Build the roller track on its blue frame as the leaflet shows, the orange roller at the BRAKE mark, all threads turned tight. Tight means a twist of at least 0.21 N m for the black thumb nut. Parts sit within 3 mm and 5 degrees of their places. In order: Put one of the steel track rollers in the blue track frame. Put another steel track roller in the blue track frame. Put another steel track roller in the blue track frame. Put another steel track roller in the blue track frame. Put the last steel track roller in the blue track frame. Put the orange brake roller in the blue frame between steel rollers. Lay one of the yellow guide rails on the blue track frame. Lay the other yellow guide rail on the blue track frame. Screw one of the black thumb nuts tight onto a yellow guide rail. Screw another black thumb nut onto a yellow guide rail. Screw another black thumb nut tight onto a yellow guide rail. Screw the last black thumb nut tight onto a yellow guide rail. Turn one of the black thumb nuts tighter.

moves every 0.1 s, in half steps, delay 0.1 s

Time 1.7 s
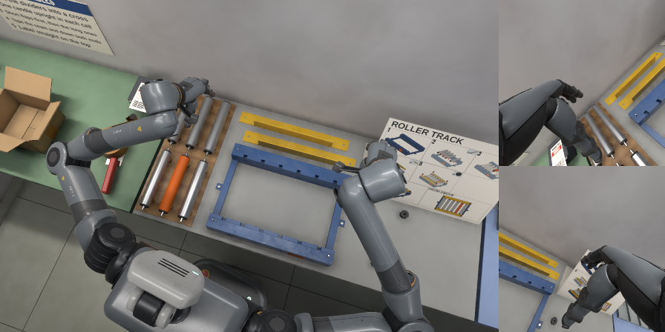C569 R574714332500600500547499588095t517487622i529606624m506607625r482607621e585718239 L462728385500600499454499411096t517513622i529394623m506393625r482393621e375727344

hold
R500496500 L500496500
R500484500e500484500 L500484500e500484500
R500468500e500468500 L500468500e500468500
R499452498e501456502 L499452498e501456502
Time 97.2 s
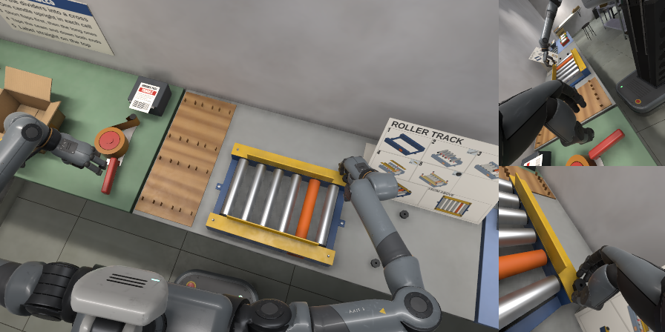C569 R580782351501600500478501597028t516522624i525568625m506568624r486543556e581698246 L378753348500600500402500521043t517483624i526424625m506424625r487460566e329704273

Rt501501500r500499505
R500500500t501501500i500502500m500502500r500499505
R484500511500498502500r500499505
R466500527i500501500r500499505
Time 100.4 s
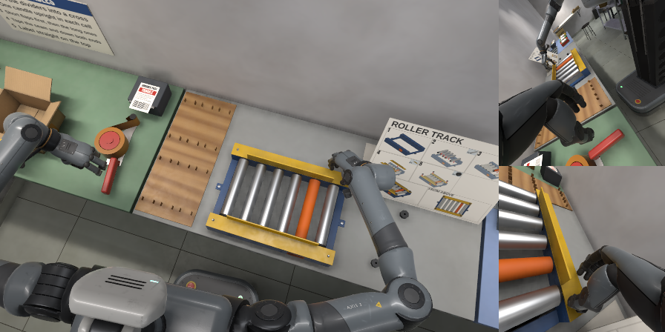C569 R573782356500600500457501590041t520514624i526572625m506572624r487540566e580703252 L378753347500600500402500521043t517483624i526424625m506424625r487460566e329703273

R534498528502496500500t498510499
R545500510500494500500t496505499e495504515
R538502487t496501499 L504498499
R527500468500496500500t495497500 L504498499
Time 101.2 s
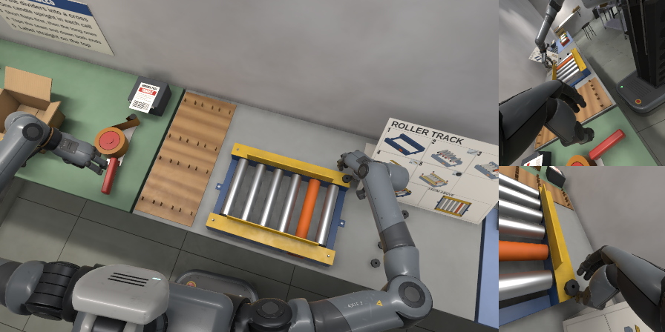C569 R581782354501600500451500587032t510523623i526572625m506572624r487540566e580704252 L379753348500600500402500521043t517483624i526424625m506424625r487460566e329704273

R451500510500496502500t508499500 L496502499
R461500530500496500500t507504500 L494502501
R477500529500496500500t506508500
R491498518t502511499
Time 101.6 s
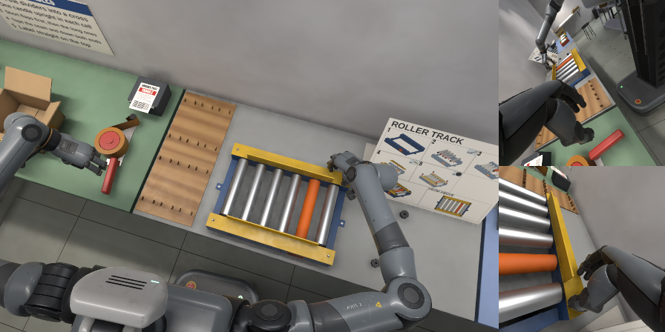C569 R573782355500600499449501586041t519513624i526572625m506572624r487540566e580704252 L378753347500600500402500521043t517483624i526424625m506424625r487460566e329704273

R499498506t500510499
Rt498507499
Rt498502500
R500500498t498499500 L502500500
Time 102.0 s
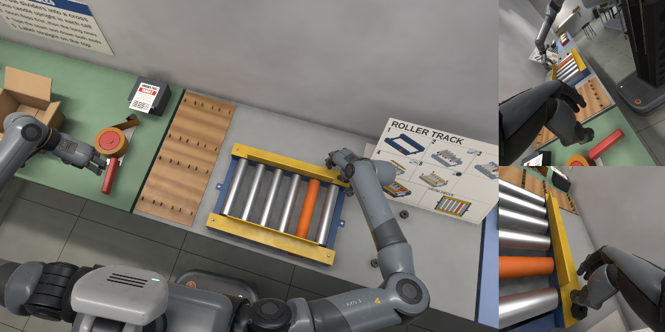C569 R572782356500600500448500586030t519525623i526572625m506572624r487540566e579705254 L378753347500600500402500521043t517483624i526424625m506424625r487460566e329704273

R505500505t498497500
R514500520500498500500
R526500528500496500500
R538502519500496500500
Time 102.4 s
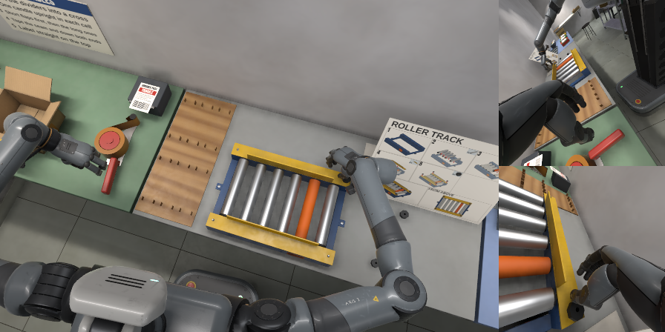C569 R573782359500600500447500585030t519524623i526572625m506572624r487540566e579706256 L378753347500600500402500521043t517483624i526424625m506424625r487460566e329704273

R543504502500496500500t496496501
R537504481500496500500t496495501
R519502464500496500500t497493501e508484478
R498502456500496500500t499493501
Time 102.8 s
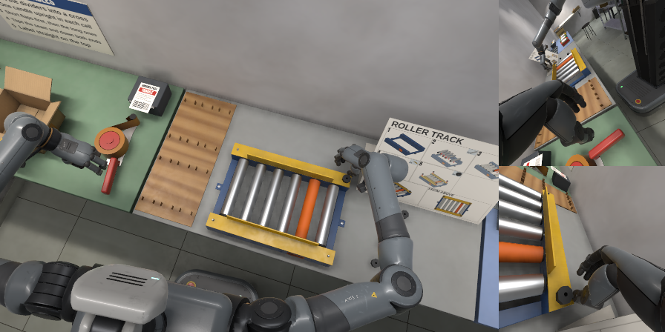C569 R581782359500600500445500584029t515525623i526572625m506572624r487540566e578708258 L378753348500600500402500521043t517483624i526424625m506424625r487460566e329704273

R476502462500496500500t501493501
R459502475500494500500t504496501
R454500493500494500500t506500500 L496500499
R459500508498496502500t506504500
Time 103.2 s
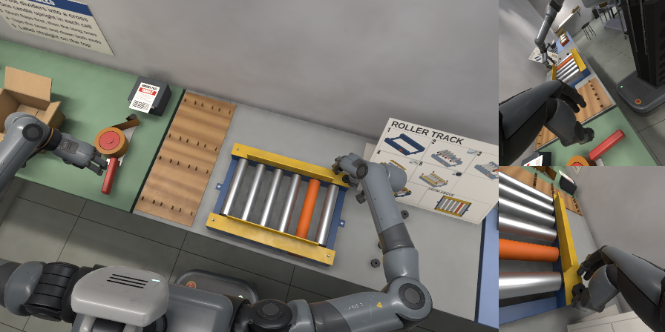C569 R577783352501600500442500582041t513514624i526572625m506572624r487540566e580704252 L379753348500600500402500521043t517483624i526424625m506424625r487460566e329703273

R478490523500496502500t504508499
R506470540500496500500t503509499
R533470543500496500500t500510499
R555500532502496500500t497508499
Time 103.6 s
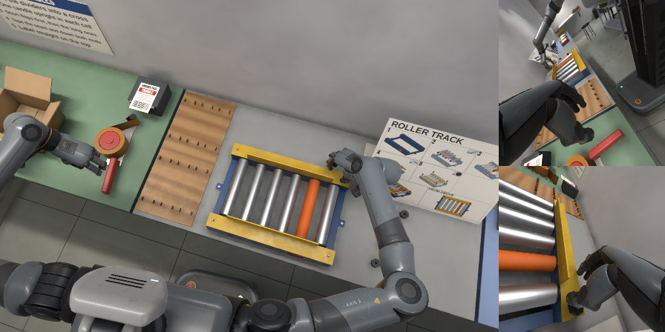C569 R573780357499600499440500580036t526519624i526572625m506572624r487540566e579705255 L378753347500600500402500521043t517483624i526424625m506424625r487460566e329704273

R547530503500494500500t495503500
R518526476500494500500t497500500
R494528460t493497501 L504500501
R476526462500496500500t495495501
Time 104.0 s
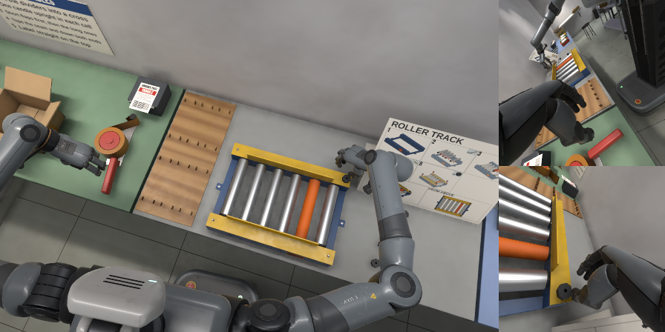C569 R580780357500600500437500578028t518527622i526572625m506572624r487540566e578708259 L378753347500600500402500521043t517483624i526424625m506424625r487460566e329703273

R464526470498496502500t499494501 L505500505
R455524488498494502500t502494501
R463512507t505496502e499500506
R490492531499496504500t506498502e493502526
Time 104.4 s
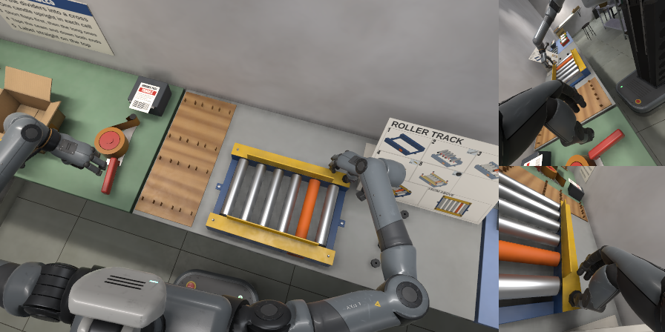C569 R574780353502600500435501576035t511519623i526572625m506572624r487540566e579705254 L378753347500600500402500521043t517483624i526424625m506424625r487460566e329704273

R520490541501496504500t507502501 L500500502
R547510530502496502500t504503500
R544528504500496500500t501503499
R519526474500496500500 L502498498
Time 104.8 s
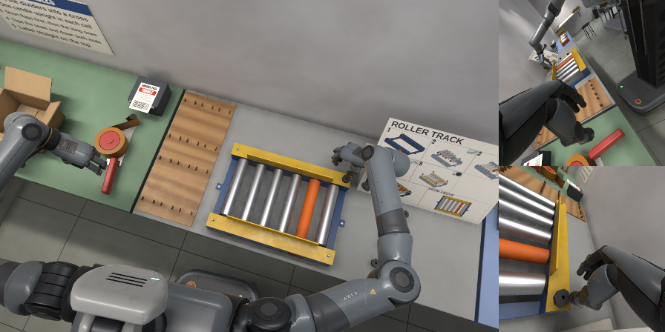C569 R579780360500600500432500574033t521522624i526572625m506572624r487540566e577708261 L378753348500600500402500521043t517483624i526424625m506424625r487460566e329704273

R496528460500496502500t495500500
R478516461500496502500
R463514466498494500500t502496501
R449512479t506495502
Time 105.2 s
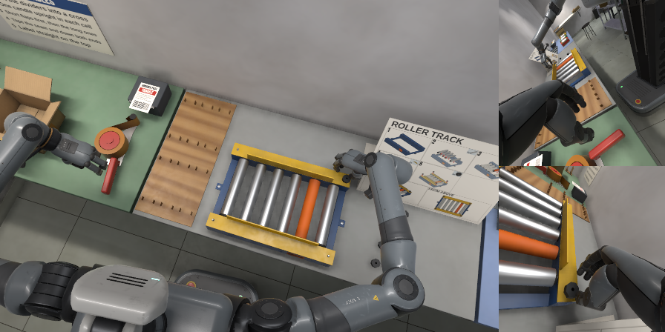C569 R579781354501600501430500572030t509525622i526572625m506572624r487540566e578708257 L379753348500600500402500521043t517483624i526424625m506424625r487460566e329704273

R459508488499496504500
R490494492499496504500t511504501 L498500502
R518492490499496504500t513508501
R535502493500496502500t512509500
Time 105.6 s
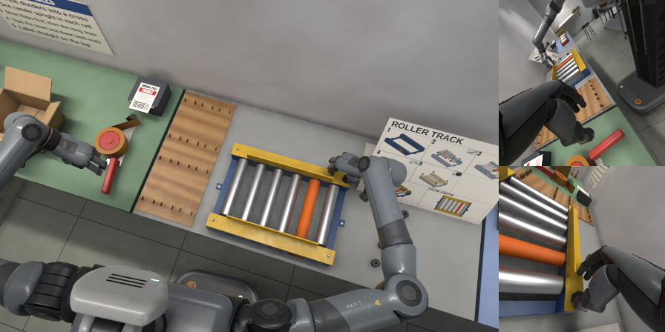C569 R575780351501600500428501569038t514517624i526572625m506572624r487540566e579706254 L378753348500600500402500521043t517483624i526424625m506424625r487460566e329704273

R534514495t505505500 L500500498
R520518496t499501500e498506509
R508516498500496500500t496500500e498502511
R502508500500486500500t496499500
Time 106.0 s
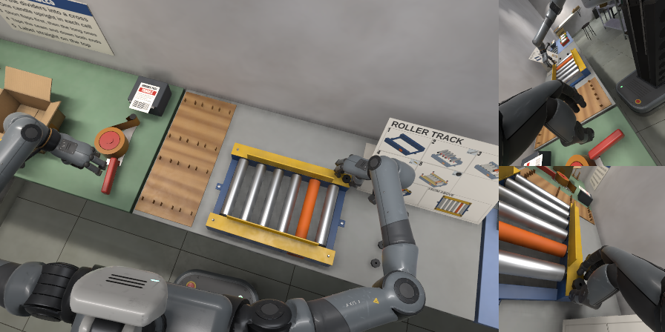C569 R580783350500600500426500567032t520523624i526572625m506572624r487540566e579708255 L378753347500600500402500521043t517483624i526424625m506424625r487460566e329704273

R500502498500478500500t498505500i500495500m500496501
R500498500500478500500t499505500 L500500500
R500498500500482500500t499505500i500495500m500495500
R500500500500490500500t499500500i500495500m500494500
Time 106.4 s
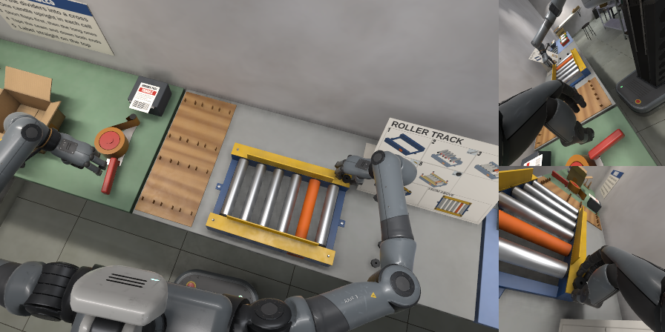C569 R580783350500600500417500556025t517526624i525567625m506569625r487540566e577709259 L378753348500600500402500521043t517483624i526424625m506424625r487460566e329704273

Ri500498500m500494500
Ri500501500m500495500
Rt500506499i500497499m500498499
R502502500500512500500t501517496i499491498m500494497r500500498
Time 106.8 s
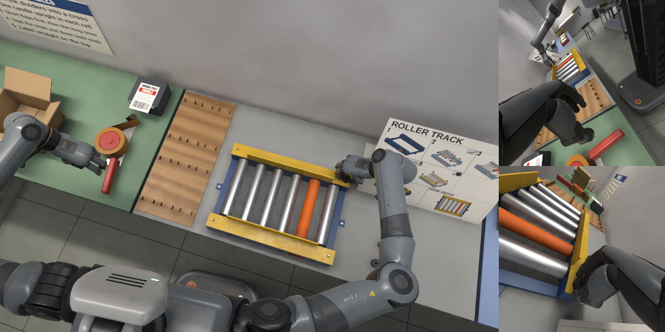C569 R580783350500600500416500554023t517525624i525567625m506564625r487540566e577710260 L378753348500600500402500521043t517483624i526424625m506424625r487460566e329704273

R502502500500538500500t502519495i499490498m500493497r500500497
R500500498500558500500t502520494i499490497m500492496
R500500498500566500500t504522493i499488497m500491496r500500497
R500500500500554500500t506525491i499487496m500489495r500500497
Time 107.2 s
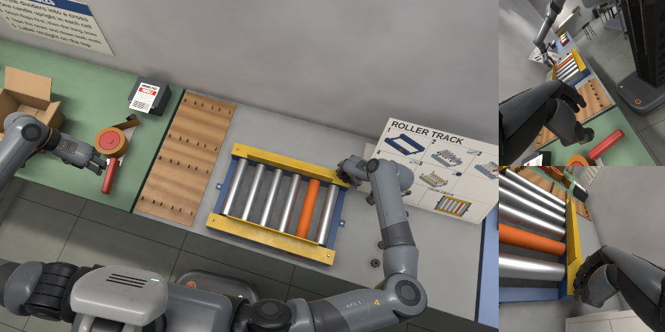C569 R580784350500600500436500577018t513529623i525565625m506564624r487540564e579707254 L378753348500600500402500521043t517483624i526424625m506424625r487460566e329704273

R498500502500528500500t509528490i499486495m500486494
R500500502t511531488i499485495m500485493r500500497
Rt511532487i499484494m500485493
Rr500501497
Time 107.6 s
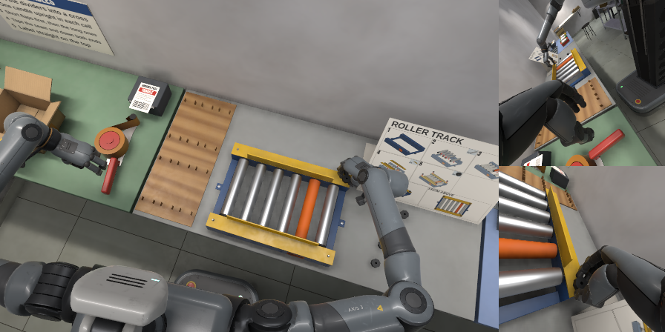C569 R580784350500600500451500587017t513529623i525564624m506563624r487540560e580704250 L378753348500600500402500521043t517483624i526424625m506424625r487460566e329704273

R498498500500508500500
R498498500500524500500
R498500500500538500500r500501499
R498500500500542500500e503474485
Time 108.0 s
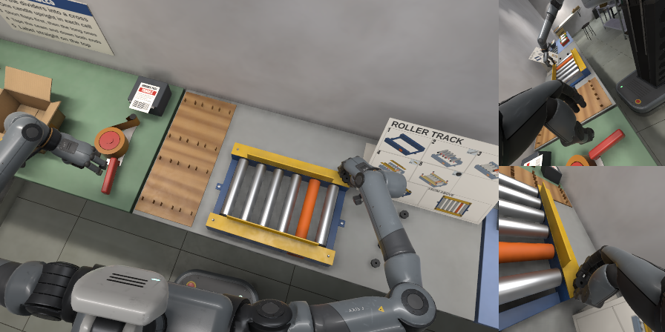C569 R581784350500600499461501592017t514529623i525564625m506562624r487541558e581702248 L378753348500600500402500521043t517483624i526424625m506424625r487460566e329704273

R498498500502534500500
R498498500502518500500
Rt511532486r500501499
R498498500500502500500
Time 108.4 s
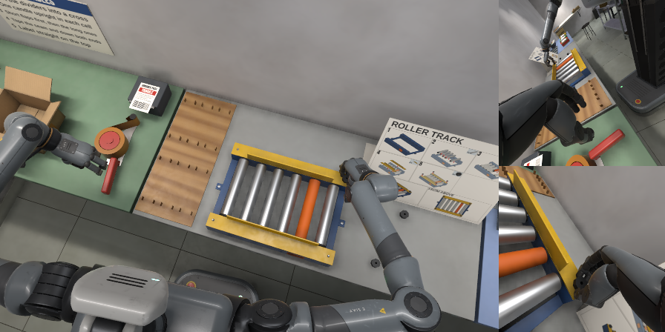C569 R581784350500600500479500598017t513529623i525564624m506563624r487542557e581699246 L378753348500600500402500521043t517483624i526424625m506424625r487460566e329704273

hold
hold
R498500500500524500500
R496500501498548500500t512533487m500486494e500514480
